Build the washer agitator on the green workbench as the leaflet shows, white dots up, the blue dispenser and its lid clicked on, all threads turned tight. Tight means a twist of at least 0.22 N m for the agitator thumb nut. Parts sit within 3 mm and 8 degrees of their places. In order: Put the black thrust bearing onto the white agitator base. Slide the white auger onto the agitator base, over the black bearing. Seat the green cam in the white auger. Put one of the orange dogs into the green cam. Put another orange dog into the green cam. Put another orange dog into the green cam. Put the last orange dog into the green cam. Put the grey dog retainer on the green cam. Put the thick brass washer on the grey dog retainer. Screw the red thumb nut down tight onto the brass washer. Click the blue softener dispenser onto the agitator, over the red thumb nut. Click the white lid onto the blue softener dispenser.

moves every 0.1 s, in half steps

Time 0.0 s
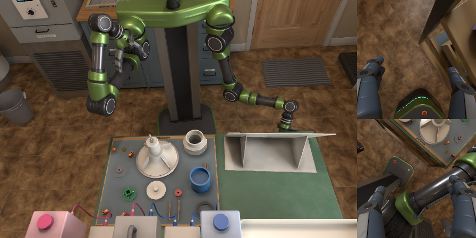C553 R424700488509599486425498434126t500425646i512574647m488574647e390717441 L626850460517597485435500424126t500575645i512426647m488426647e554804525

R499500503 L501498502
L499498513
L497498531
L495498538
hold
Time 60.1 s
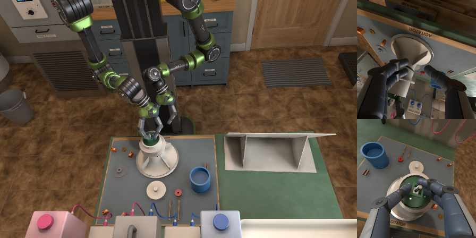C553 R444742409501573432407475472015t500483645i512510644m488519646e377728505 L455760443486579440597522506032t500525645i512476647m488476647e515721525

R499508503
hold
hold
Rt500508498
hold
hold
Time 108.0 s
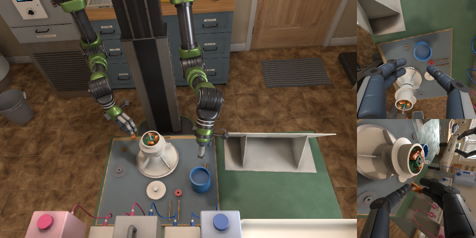C553 R423735412562556446554419477019t500480645i512515646m488519647e372706520 L501725380500600500468500405042t500530645i512471647m488471647e493702475

R513490495478428537500
R513490495478428537500
R513488495478428538500
R513488495480428538500m500496499
R514488497481428540500
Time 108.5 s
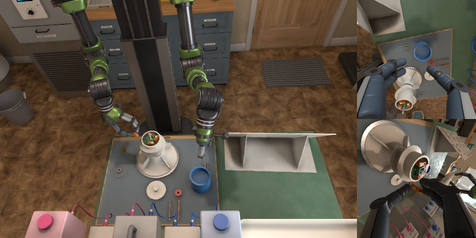C553 R426733411568567470573435521019t500480645i512515646m488519647e375707512 L501725380500600500468500405042t500530645i512471647m488471647e493702475

R515488494481428540500
R516488496482428541500
R516488496484428541500
R516488496485428540500
R516490496486428542500
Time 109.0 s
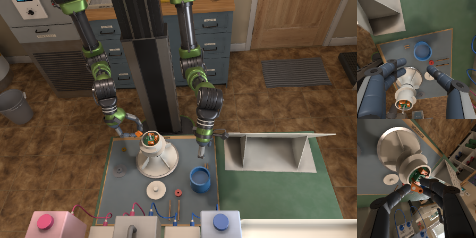C553 R429732411556583493566461564019t500480645i512515646m488519647e378708502 L501725380500600500468500405042t500530645i512471647m488471647e493702476

R516490496486428542500
R516490496487428544500
R516488496489430543500
R516488496489430545500
R516490498492430546500
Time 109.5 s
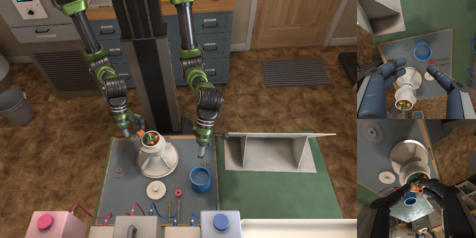C553 R432730410528596507535483592019t500480645i512515646m488519647e383707493 L501725380500600500468500405042t500530645i512471647m488471647e493703476

R518490497492430546500
R518492497493434543500
R513494499495452532500
hold
hold
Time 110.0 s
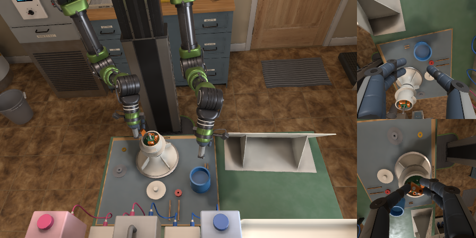C553 R434729409501600509504491600019t500480645i512515646m488519647e389706488 L502725380500600500468500405042t500530645i512471647m488471647e493703476

hold
hold
hold
hold
R504498500499478515500
R511498500499458530500
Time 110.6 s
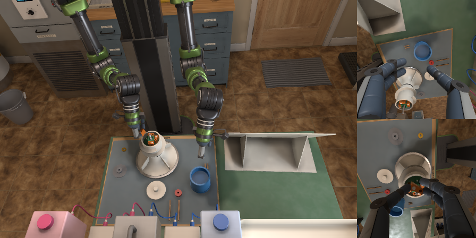C553 R434729409500600509502491600019t500480645i512515646m488519647e389705488 L501725380500600500468500405042t500530645i512471647m488471647e493703476

R515498501499444541500
R517504500500444543500
R514526499499460530500
R513548499
R507546502500492506500
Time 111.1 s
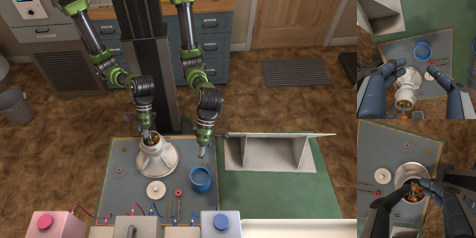C553 R437732409474596504473488595019t500480645i512515646m488519647e393704486 L502725380500600500468500405042t500530645i512471647m488471647e493703476

R503530501
hold
hold
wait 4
R497498503
hold
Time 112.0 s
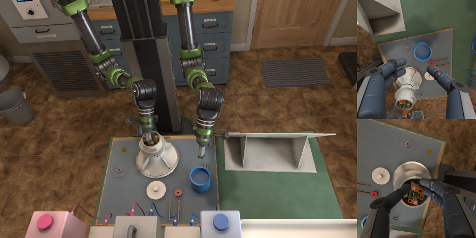C553 R437736409473596504472488595019t500480645i512515646m488519647e393705486 L501725380500600500468500405042t500530645i512471647m488471647e493703476

R497498503
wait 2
R498506501500490500500
R496512501500484500500
R496518501500482500500
R496520501
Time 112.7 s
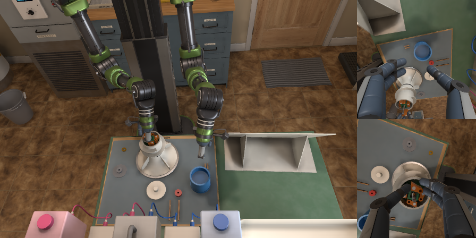C553 R437738408473596503466488593019t500480645i512515646m488519647e392705487 L501725380500600500468500405042t500530645i512471647m488471647e493703476

R496520501500492500500
R498518501
R499512503
hold
hold
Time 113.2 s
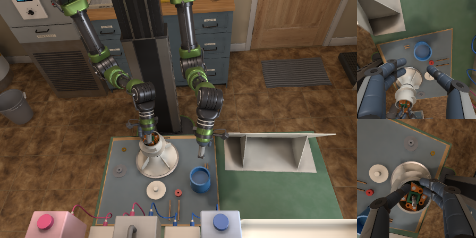C553 R437741408472596502463488592019t500480645i512515646m488519647e391705488 L501725380500600500468500405042t500530645i512471647m488471647e493703476

hold
Rm500497499
Rt500501500m500499500
Rt500499500i500501500m500501500
Rt500498500i500503500m500502500
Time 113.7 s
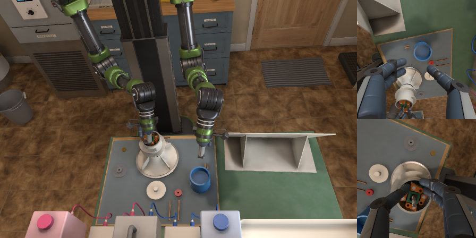C553 R437741408472596502463488592021t500480646i512515646m488520647e391705488 L501725380500600500468500405042t500530645i512471647m488471647e493703476

Rt500496500i500504500m500503500
Rt500496500i500505500m500504500
Ri500505500
Ri500505501
Rm500500499
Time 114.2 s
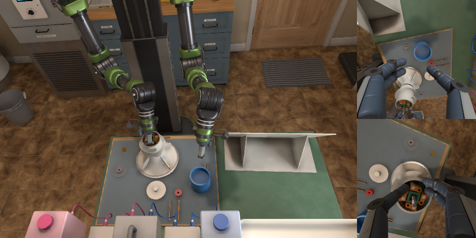C553 R437741408472596502463488592031t500475646i512522646m488524647e391705488 L501725380500600500468500405042t500530645i512471647m488471647e493703476

R498488501
R498478501i500501500
R498466501
R499462503
R499470503
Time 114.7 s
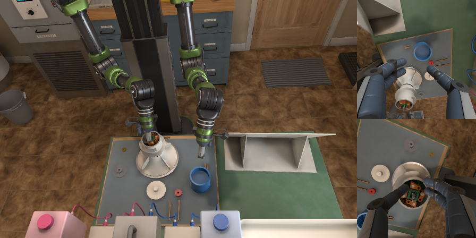C553 R437736408473596502463488592031t500475646i512523647m488523646e392705487 L501725380500600500468500405042t500530645i512471647m488471647e493703476

R499482503
hold
hold
hold
R472508494493510494500t500498500i500503500m500503500
R442522484489520489500
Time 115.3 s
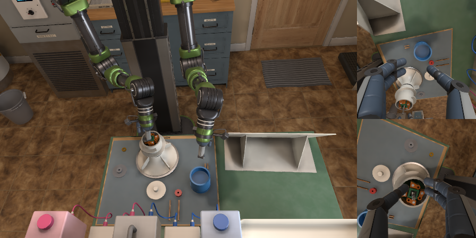C553 R436735408473596501463488592032t500475646i512524647m488524646e392705487 L501725380500600500468500405042t500530645i512471647m488471647e493703476

R410540473487532484500
R393558466486538480500
R385576463488542479500
R386592465490542480500
R395608466493540481500
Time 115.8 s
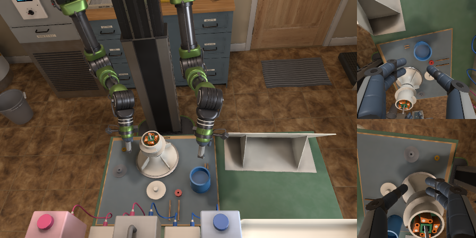C553 R417747401486599499487499599036t500473646i512526647m488526646e382707495 L501725380500600500468500405042t500530645i512471647m488471647e493703476

R404616468495538482500
R417618474498536484500
R427612477499532486500
R439600481499528487500
R449582485500524489500
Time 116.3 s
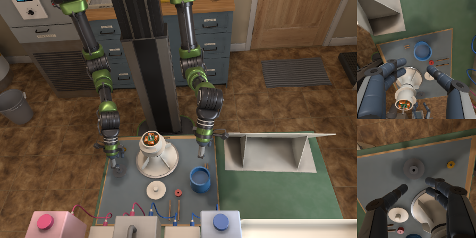C553 R401768396496600500510501600036t500473646i512526647m488526646e380707496 L501725380500600500468500405042t500530645i512471647m488471647e493703476

R467554491
hold
hold
hold
hold
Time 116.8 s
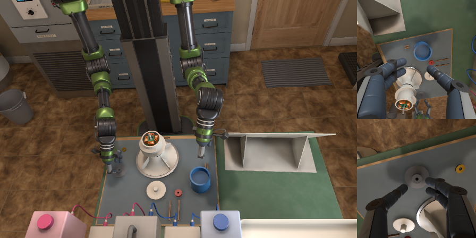C553 R396777394500600500518500598036t500473646i512526647m488526646e380707495 L501725380500600500468500405042t500530645i512471647m488471647e493703476

hold
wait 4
R500516500
R500534500
R500548500
R501550502
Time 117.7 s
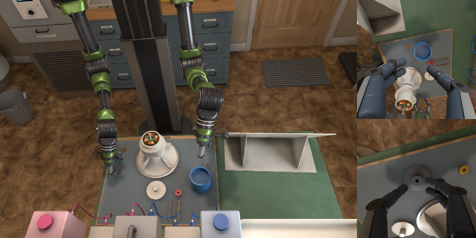C553 R396781394500600500518500598036t500473646i512526647m488526646e380707493 L501725380500600500468500405042t500530645i512471647m488471647e493703476

R501544502
R501536502
R499524503
hold
R499504503
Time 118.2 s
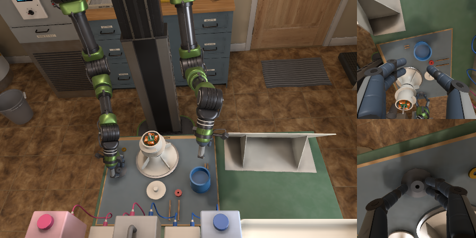C553 R396788394500600500518500598036t500474646i512526647m488526646e380707492 L501725380500600500468500405042t500530645i512471647m488471647e493702476

Rt500499500
hold
hold
Rt500509500i500492500m500492500
Rt500512500i500488500m500489500
Rt500508500i500492500m500492500
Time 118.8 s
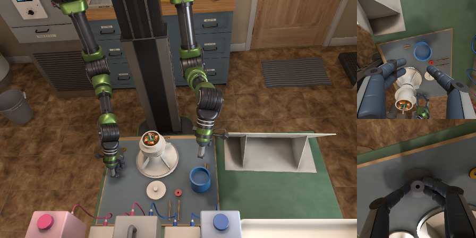C553 R396788394500600500518500598025t500479646i512521647m488521647e381707492 L501725380500600500468500405042t500530645i512471647m488471647e493702476

Rt500504499i500497499m500497499
Rt500505497i500496498m500496498
R499500503t500507497i500494498m500495498
hold
Rt500507498m500495499
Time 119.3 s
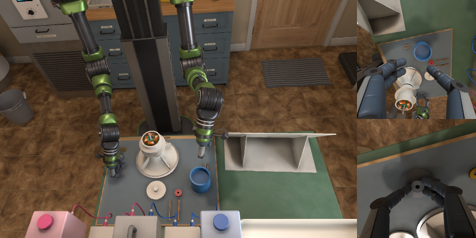C553 R396788394500600500518500598019t500482645i512518646m488519646e381707492 L501725380500600500468500405042t500530645i512471647m488471647e493703476

hold
Rm500494499
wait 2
R501474504
R505444502498502501500
R520410503496504500500
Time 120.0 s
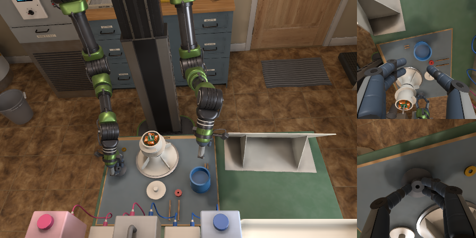C553 R397783394500600500519500598019t500482645i512518646m488518646e380707493 L501725380500600500468500405042t500530645i512471647m488471647e493703476

R538388505496508500500
R553372505494512500500
R562362506494516500500
R569356506493518498500
R575356505494518496500
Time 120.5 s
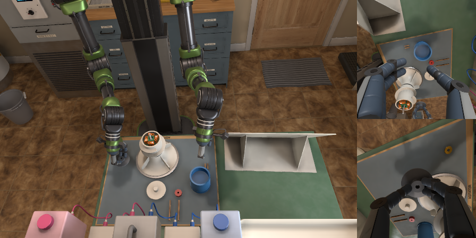C553 R408757394500600495528505596019t500482645i512518646m488518647e381707495 L501725380500600500468500405042t500530645i512471647m488471647e493703476

R586362507496518495500
R597372507499518496500
R606390508503518497500
R610410507506516498500
R604434507511514500500
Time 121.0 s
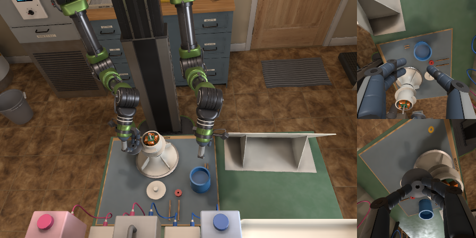C553 R428734395501600495539504592019t500482645i512518646m488518647e389705486 L501725380500600500468500405042t500530645i512471647m488471647e493703476

R592452505511512502500
R562470504
hold
hold
hold
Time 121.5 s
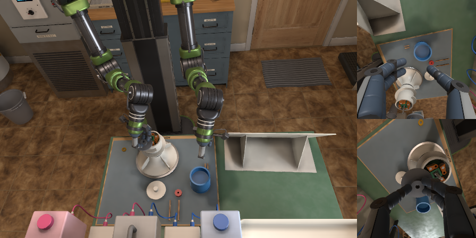C553 R438730396500600499543501590019t500482645i512518646m488518647e397702478 L502725380500600500468500405042t500530645i512471647m488471647e493703476

hold
hold
hold
R507498523i500494498m500493497
R515498544502500499500
R519498561
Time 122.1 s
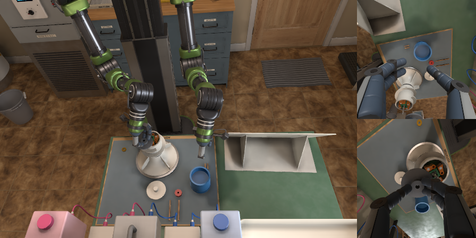C553 R439730398500600500543500590019t500482645i512518646m488518646e397702479 L501725380500600500468500405042t500530645i512471647m488471647e493703476

R520500563
R517506556
R514512542
R508510525
hold
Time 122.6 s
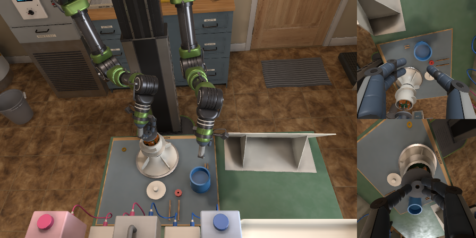C553 R443731408500600500543500590019t500482645i512518646m488518646e395704484 L501725380500600500468500405042t500530645i512471647m488471647e493703476

hold
hold
hold
R499502503
R499506503
R499510503
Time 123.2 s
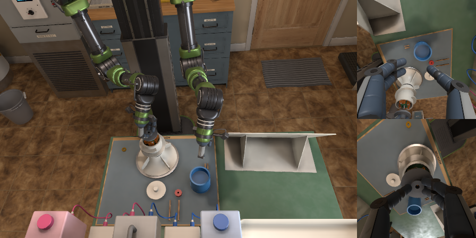C553 R443732408500600500543500590019t500482645i512518646m488518646e395704485 L501725380500600500468500405042t500530645i512471647m488471647e493703476

R499512503
R499514503
R499514503
R499514503
R499514503
